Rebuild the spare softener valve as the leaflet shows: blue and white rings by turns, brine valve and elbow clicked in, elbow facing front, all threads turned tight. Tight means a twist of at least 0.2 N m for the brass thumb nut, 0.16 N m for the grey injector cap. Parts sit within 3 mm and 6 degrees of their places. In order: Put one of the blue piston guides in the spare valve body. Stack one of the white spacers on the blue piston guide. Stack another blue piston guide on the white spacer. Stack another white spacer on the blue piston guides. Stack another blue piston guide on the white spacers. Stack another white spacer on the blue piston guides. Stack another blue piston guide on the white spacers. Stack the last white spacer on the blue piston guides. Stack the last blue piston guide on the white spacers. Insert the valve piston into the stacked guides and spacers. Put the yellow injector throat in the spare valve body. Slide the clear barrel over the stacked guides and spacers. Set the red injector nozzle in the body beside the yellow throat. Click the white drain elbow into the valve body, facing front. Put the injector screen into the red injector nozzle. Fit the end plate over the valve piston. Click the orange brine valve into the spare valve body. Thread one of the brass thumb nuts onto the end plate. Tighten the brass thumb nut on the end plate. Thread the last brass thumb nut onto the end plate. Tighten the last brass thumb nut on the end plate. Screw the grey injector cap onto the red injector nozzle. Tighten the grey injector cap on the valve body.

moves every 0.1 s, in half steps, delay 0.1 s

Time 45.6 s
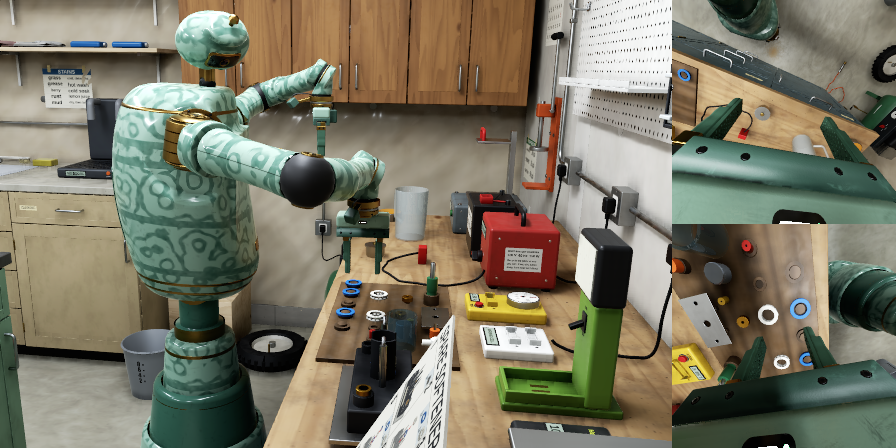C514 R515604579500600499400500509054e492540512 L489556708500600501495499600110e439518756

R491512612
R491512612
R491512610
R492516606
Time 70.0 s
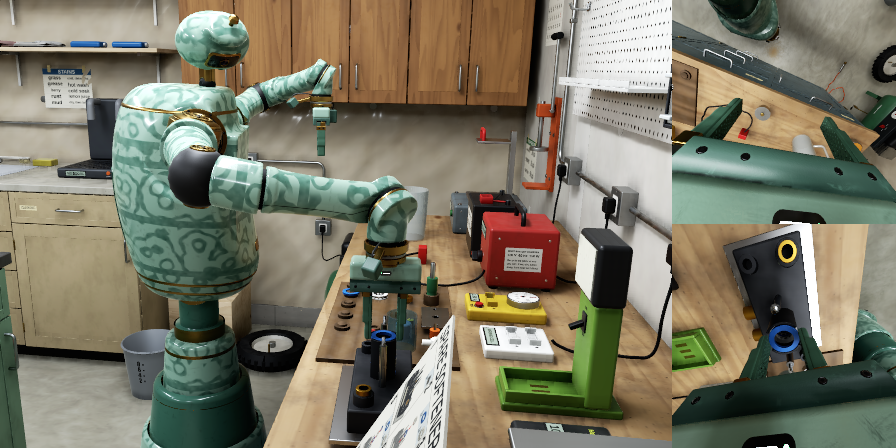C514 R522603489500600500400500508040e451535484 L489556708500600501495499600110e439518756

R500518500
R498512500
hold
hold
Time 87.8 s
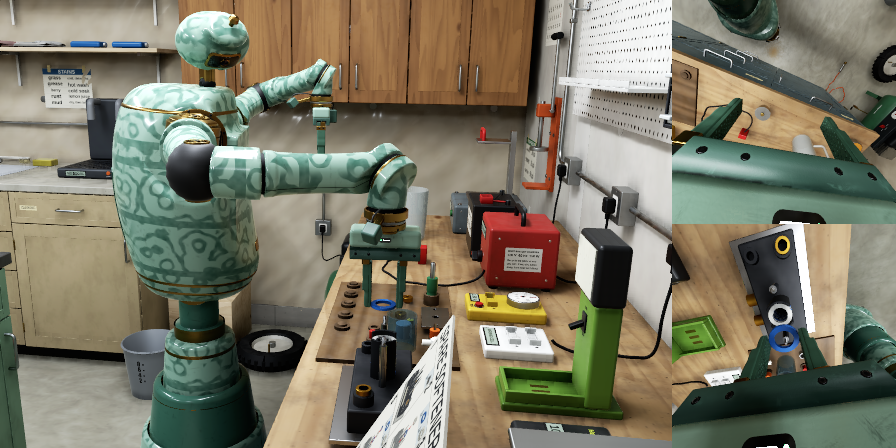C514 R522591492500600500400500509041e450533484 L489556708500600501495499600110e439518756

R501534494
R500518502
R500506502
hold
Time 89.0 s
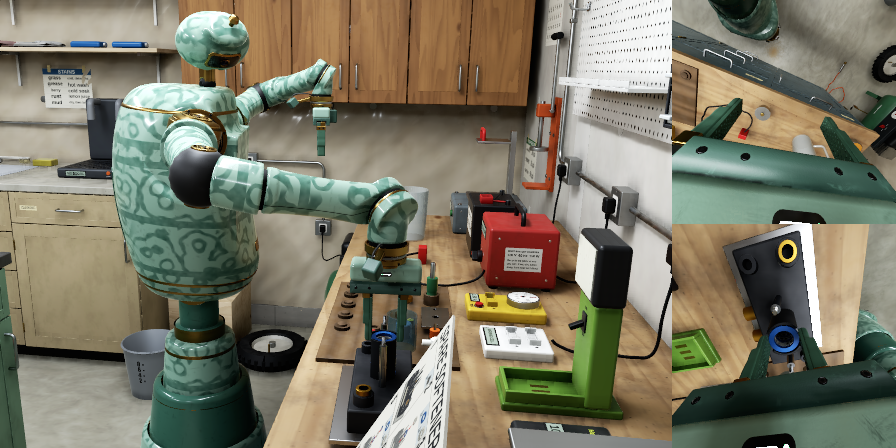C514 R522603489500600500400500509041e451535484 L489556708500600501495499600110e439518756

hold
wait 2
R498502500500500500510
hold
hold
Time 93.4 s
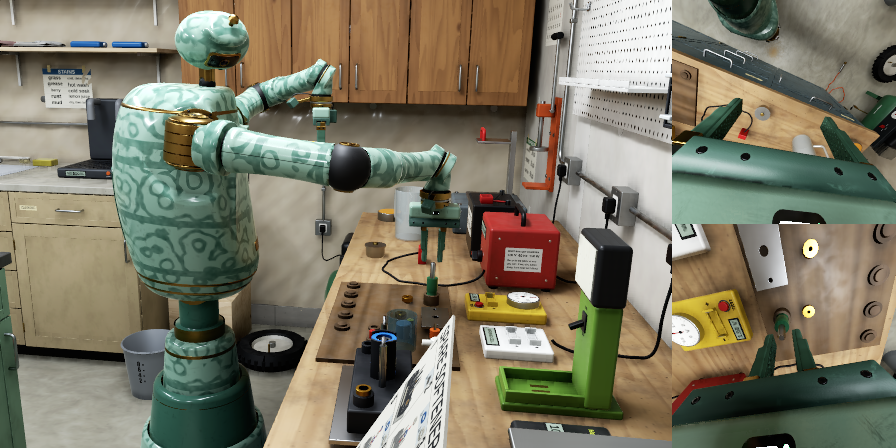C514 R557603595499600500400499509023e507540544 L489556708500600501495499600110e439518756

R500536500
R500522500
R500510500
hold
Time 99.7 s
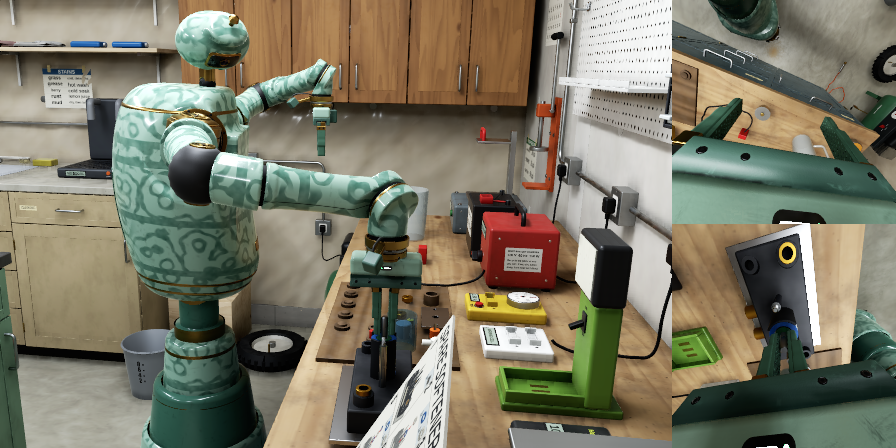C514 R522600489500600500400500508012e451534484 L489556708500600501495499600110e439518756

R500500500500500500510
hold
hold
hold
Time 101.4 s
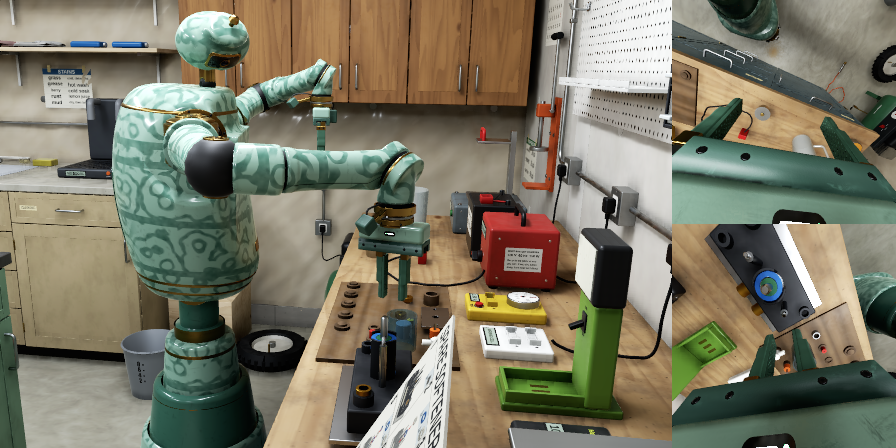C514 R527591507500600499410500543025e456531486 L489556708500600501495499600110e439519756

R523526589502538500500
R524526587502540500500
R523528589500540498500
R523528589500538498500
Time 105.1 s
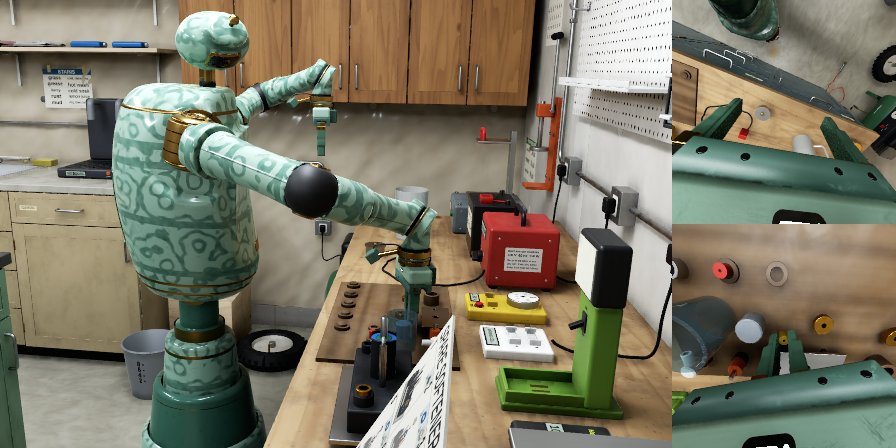C514 R541625559499600500483500598012e491545513 L489556708500600501495499600110e439519756

hold
hold
R500500500
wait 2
R500486500
R498468498
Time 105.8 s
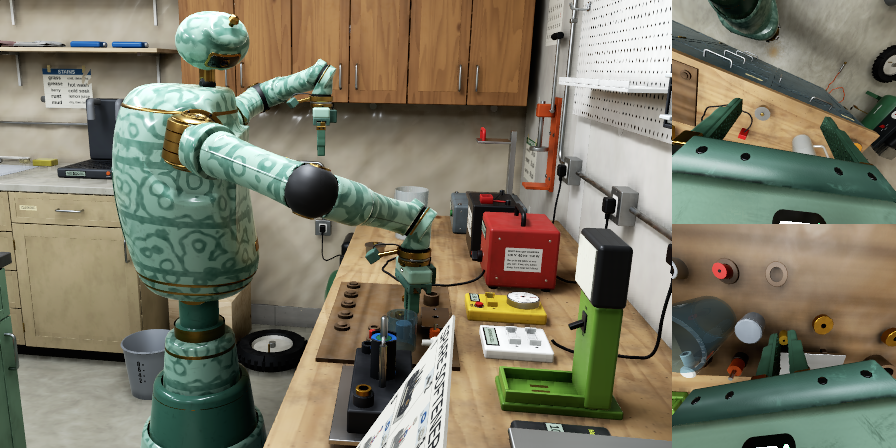C514 R541625559499600500483500598012e491545513 L489556708500600501495499600110e439519756

R496442489
R494420479500502500500
R485414455500504500500
R479422431500504500500
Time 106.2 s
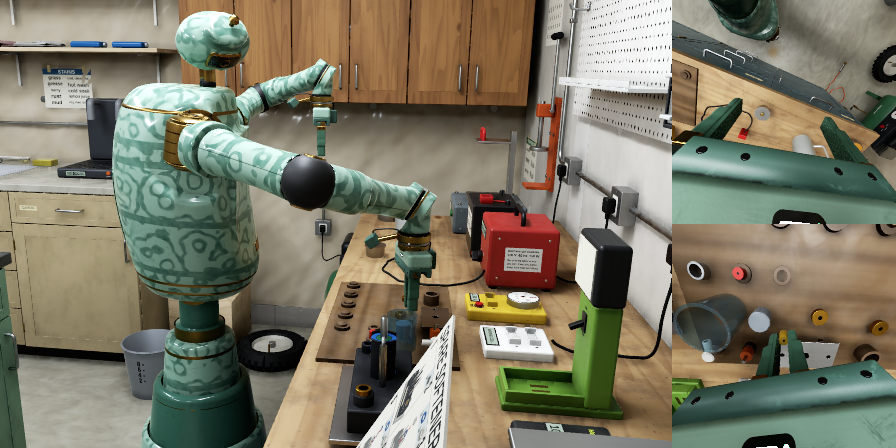C514 R540614557499600500483500599012e489540509 L489556708499600501495499600110e439519756

R475438412500504500500e443464443
R472452402500504502500
R469460397
R467464395500502502500
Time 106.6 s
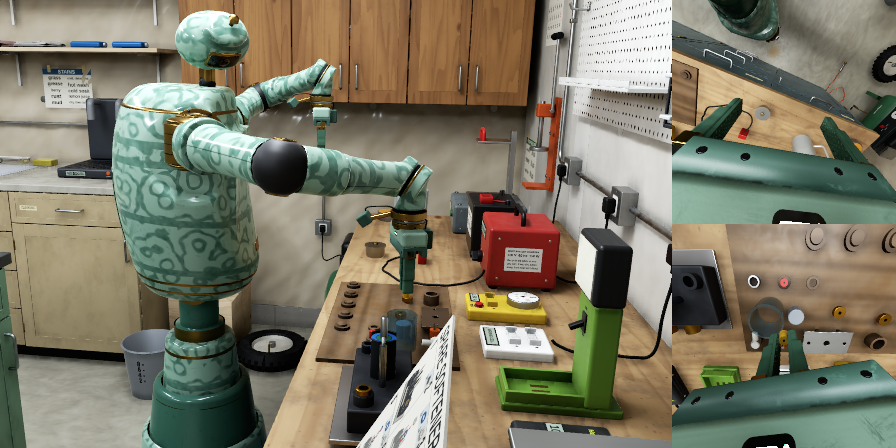C514 R535600540500600500486500599012e478532498 L489556708500600501495499600110e439518756

R467466395500504500500
R469464395498504500500
R469464395
R469466395498502502500
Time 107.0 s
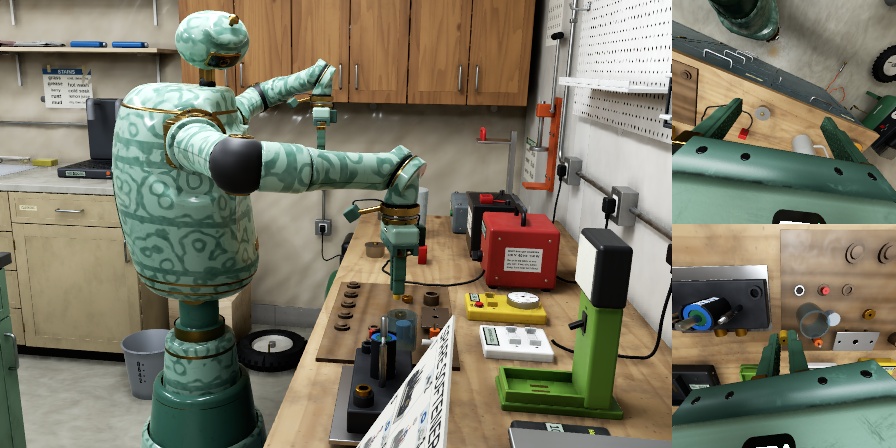C514 R529593519500600501488499599012e463531489 L489556708500600501495499600110e438518756

R469466395500504502500
R469466395
R467464395500504500500
R467466397498504500500
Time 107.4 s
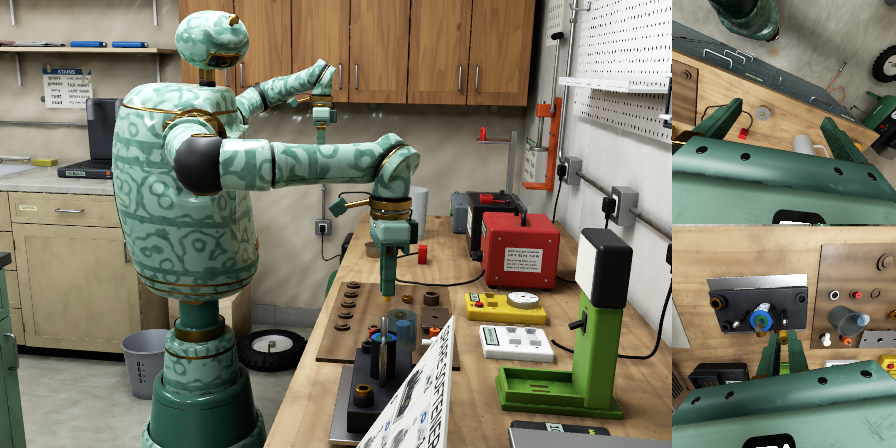C514 R523586497499600501490499599012e451530484 L489556708500600501495499600110e438518756

R469476397498504500500
R470490402
R476518415498504500500
R481548434498504500500
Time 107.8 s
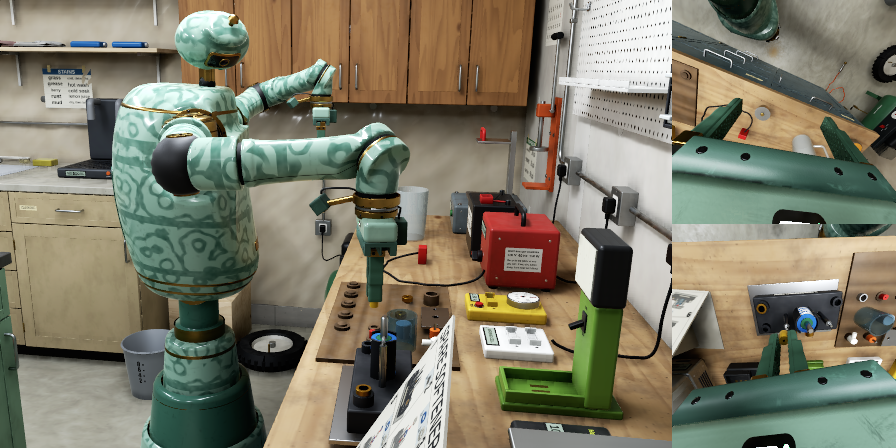C514 R516581475500600501492499600012e445530483 L489556708500600501495499600110e438518756

R489574459498504500500
R495584481498504500500
R499568494
R500544500
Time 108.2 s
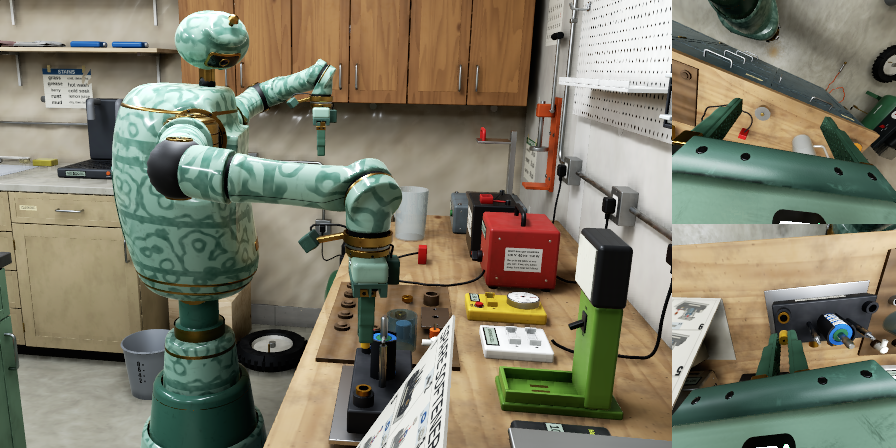C514 R513594465499600500495500600012e444532482 L489556708500600501495499600110e438518756

R500522502
hold
hold
hold
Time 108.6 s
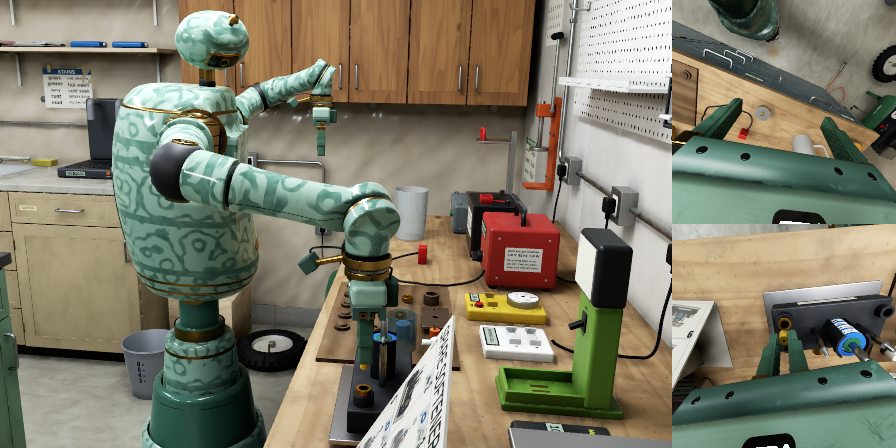C514 R513600465500600500495500600012e444532483 L489556708500600501495499600110e439518756

hold
hold
R500500502
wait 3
R498512500
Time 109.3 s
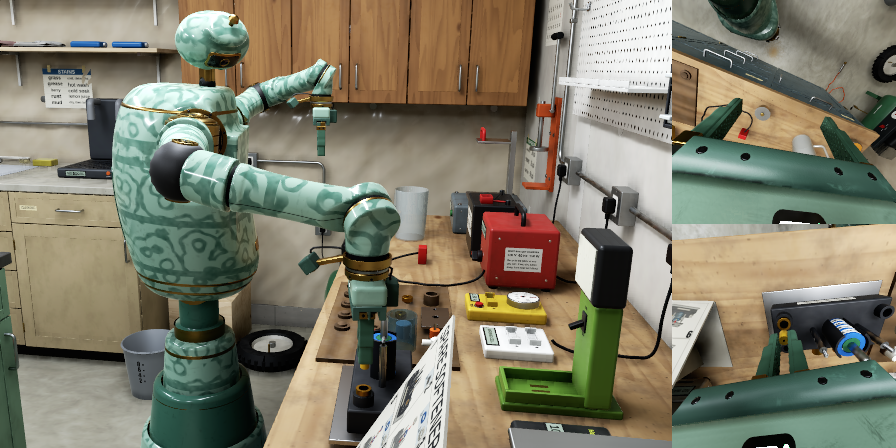C514 R513600465500600500495500600012e444532483 L489556708500600501495499600110e439518756

R498524500
R498534500
R500536502
R498532502
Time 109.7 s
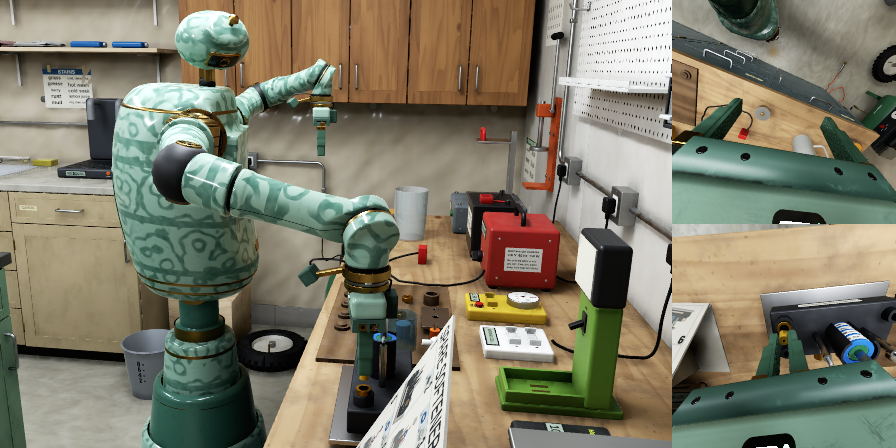C514 R513606465499600500495500600012e445533483 L489556708500600501495499600110e439518756

R500522500
R500516500
R500514500
hold
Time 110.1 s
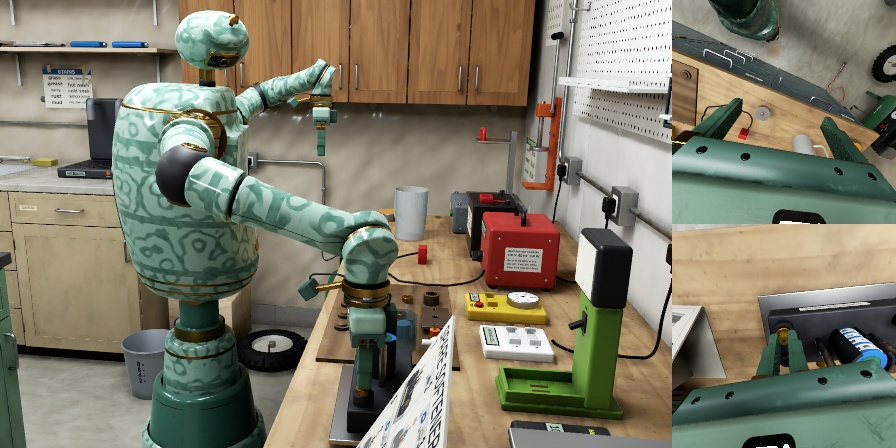C514 R513611465499600500495500600012e446534483 L489556708500600501495499600110e439518756

R498502500
R498500500
hold
R500500500500500500510
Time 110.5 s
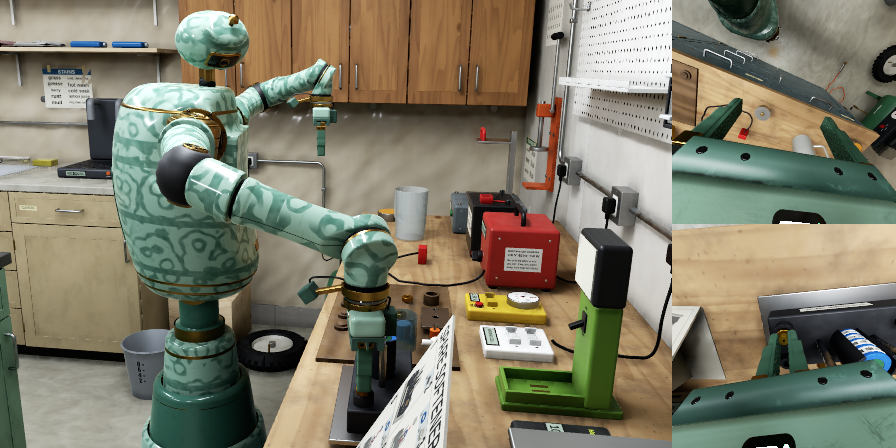C514 R513611465500600500495500600012e446534483 L489556708500600501495499600110e439518756

hold
hold
hold
R498496502
R500486500
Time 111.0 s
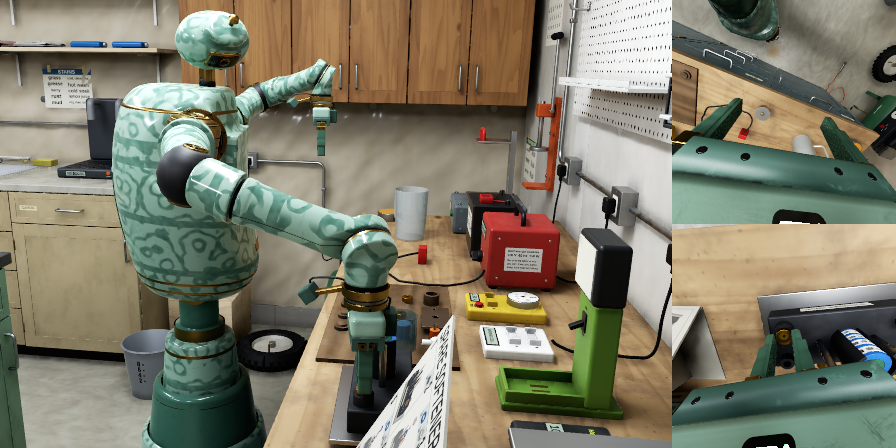C514 R513612465500600500495500600022e446534483 L489556708500600501495499600110e439518756

R500468500500500500506
R500440502
R501416508500498500514
R506408525500496502500
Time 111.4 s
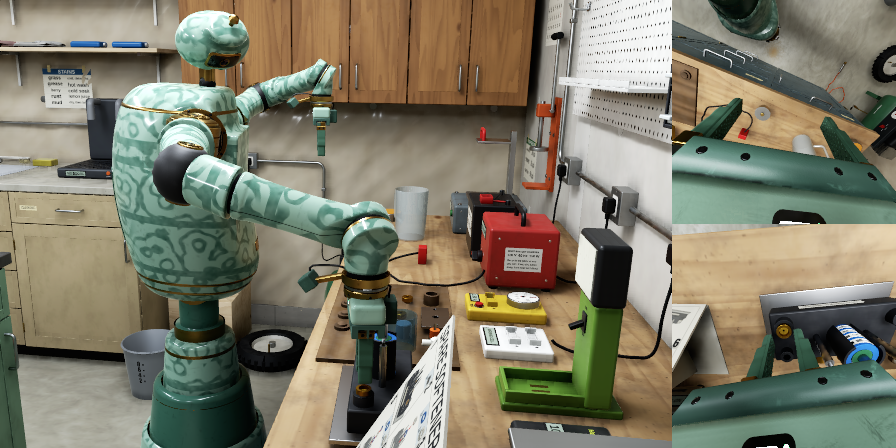C514 R513605465500600500495500600028e445533483 L489556708499600501495499600110e439518756

R514416549500494502507
R524440573500494500500
R529464592502494500505
R531488605
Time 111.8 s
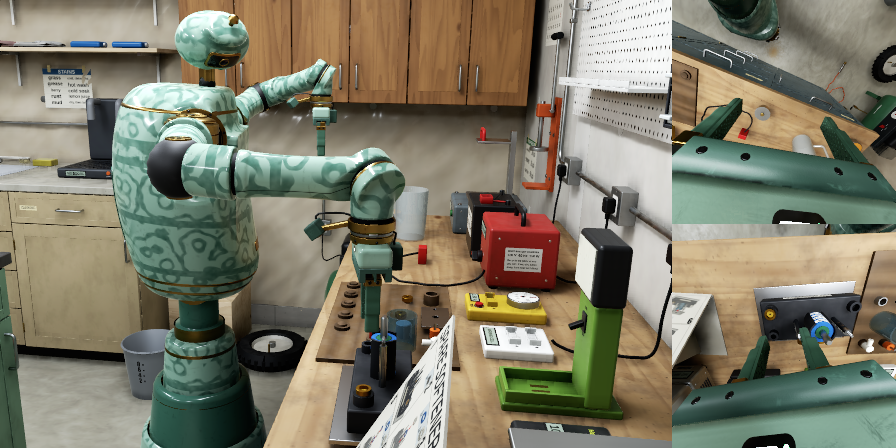C514 R516588475500600499492501600043e444531482 L489556708500600501495499600110e439518756

R534502609500496502506
R534510611500496500500
R534512609502496500506
R532512609502496500500e554498517
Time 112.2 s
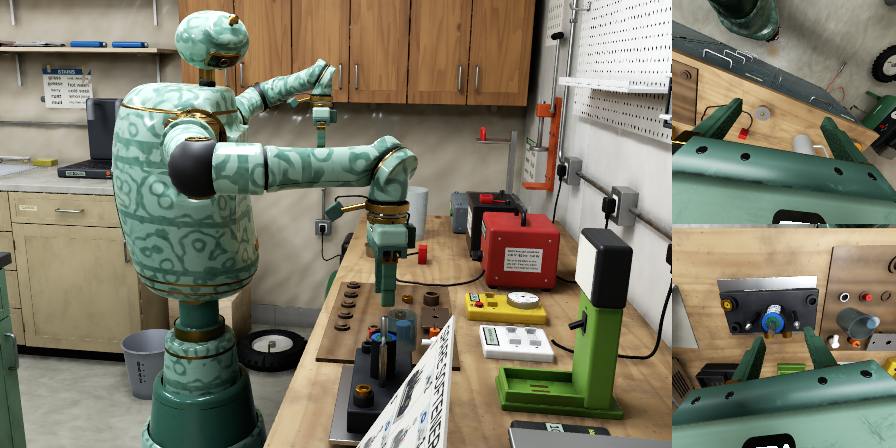C514 R523587497499600499489501599054e452531484 L489556708499600501495499600110e439518756

R532514607502494500506
R530526598
R525546588502496500506
R520566562500496500500
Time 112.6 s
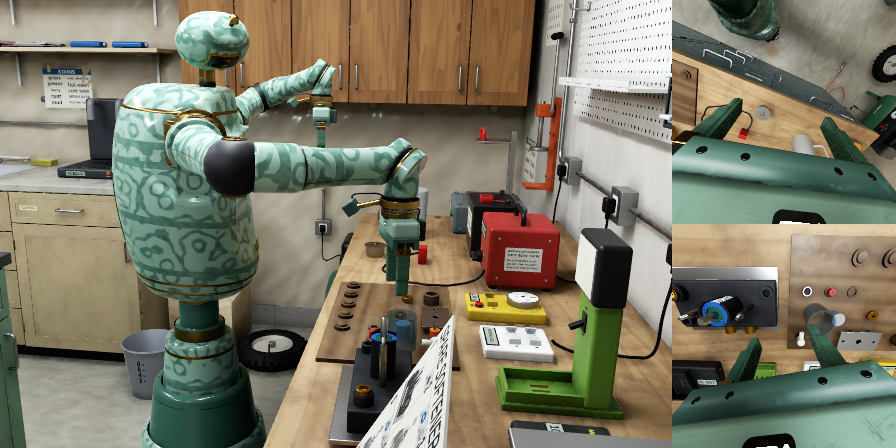C514 R529591519499600500486500599066e464532489 L489556708500600501495499600110e439518756

R512578537500496498500
R503566517
R499544504502498498500
R498520498
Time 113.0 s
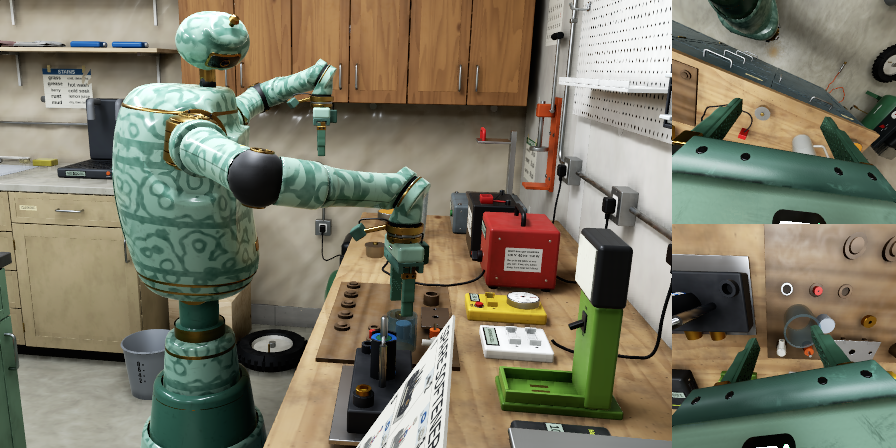C514 R532606529499600500483500599072e471537493 L489556708500600501495499600110e439519756

hold
hold
hold
R500496500500504500500
R500494500500510500500
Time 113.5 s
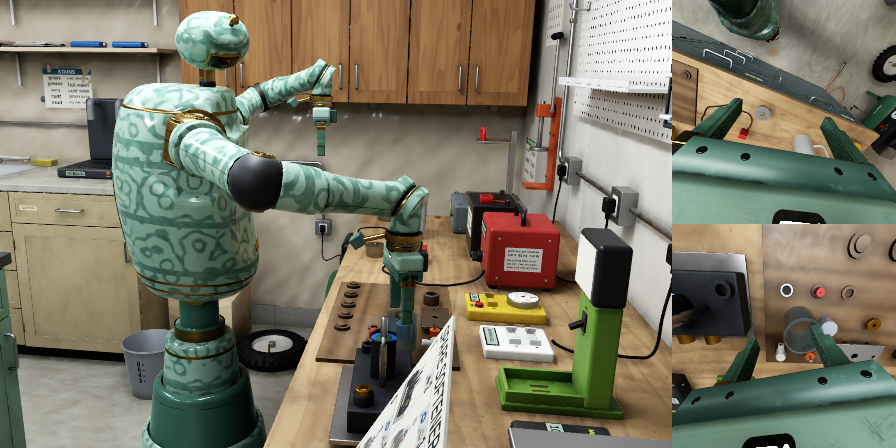C514 R532608529499600500483499599072e471538493 L489556708500600501495499600110e439519756

R500488500500518500500
R500482500498528500500
R500478502498534500500
R499480506500536500500
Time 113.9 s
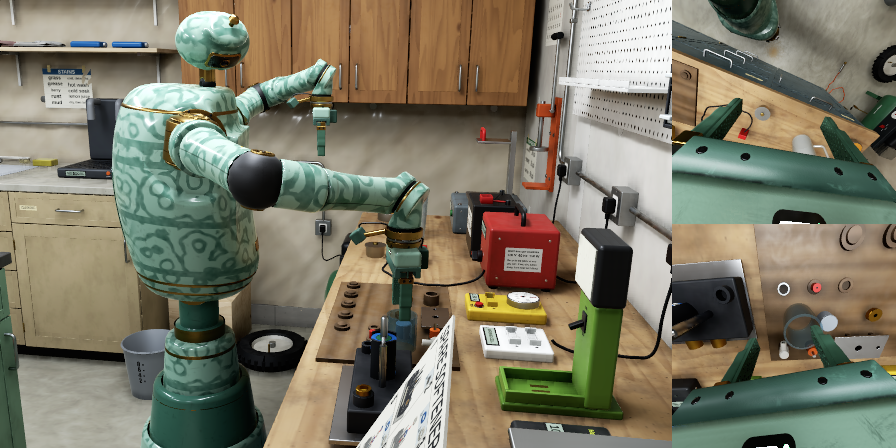C514 R532606529499600500496500600072e471537493 L489556708500600501495499600110e439519756

R501484508500538500500
R502488513500538500500
R502492514500534500500
R502494514500530500500
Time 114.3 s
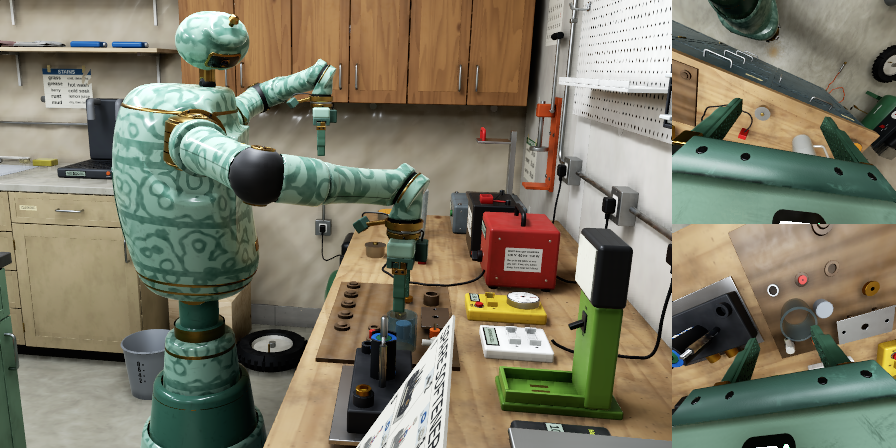C514 R533603531500600500523501597072e472535493 L489556708500600501495499600110e439519756

R502498514500528500500
R504502515500528500500
R504506515500530500500
R502508513500534500500
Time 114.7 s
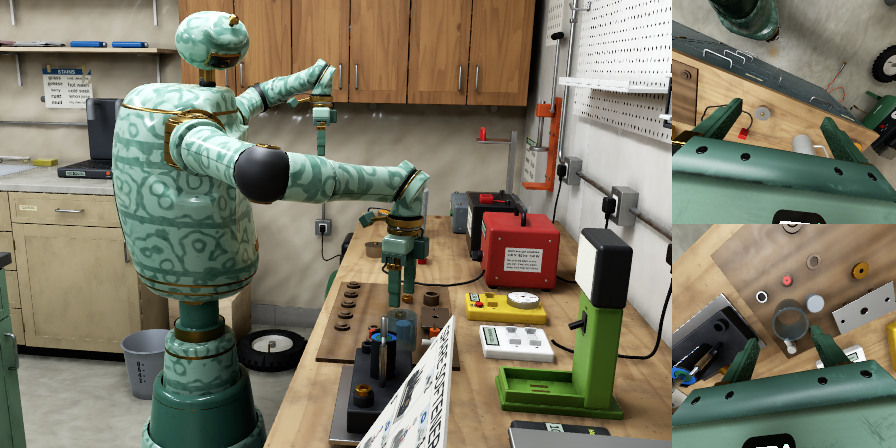C514 R533602534499600499544501590072e474535495 L489556708500600501495499600110e439519756

R500512510500538500500
R501516506500538500500
R500518502500532500500
R500516502500526500500
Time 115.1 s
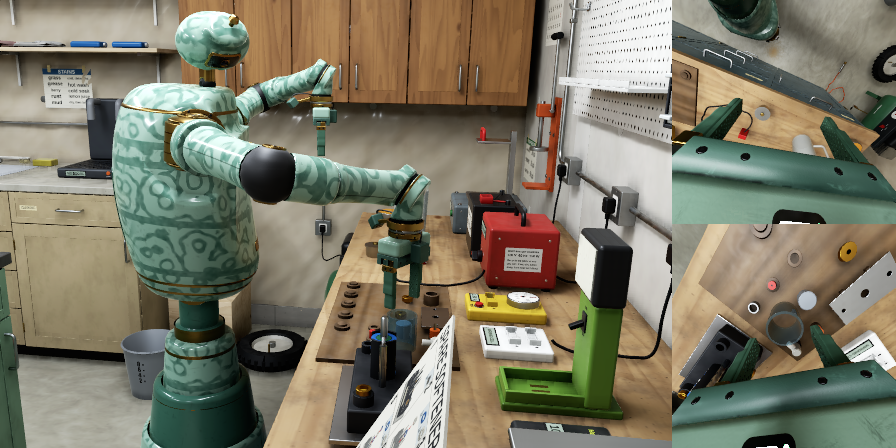C514 R534605536499600499566501575072e476536496 L489556708500600501495499600110e439519756

R498514500500518500500
R498510500500510500500
hold
R500500500
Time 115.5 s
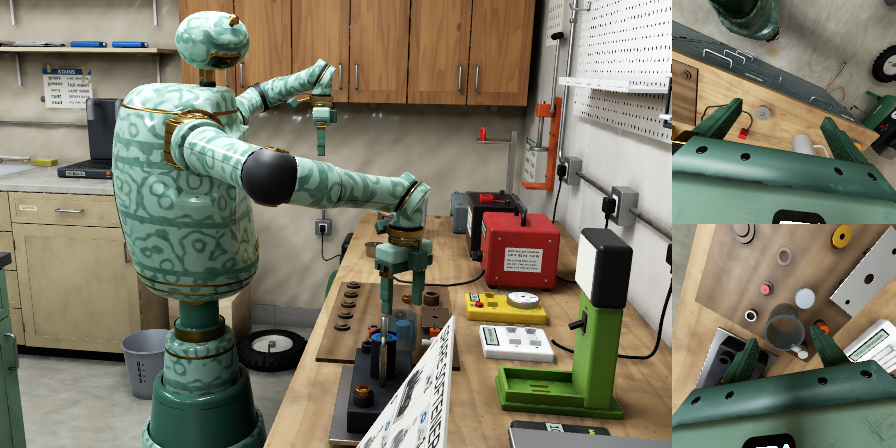C514 R534608536499600499576502565072e476536496 L489556708500600501495499600110e439519756

hold
hold
R500510500502500498500e500498500
R500524500502502498497
R500536500
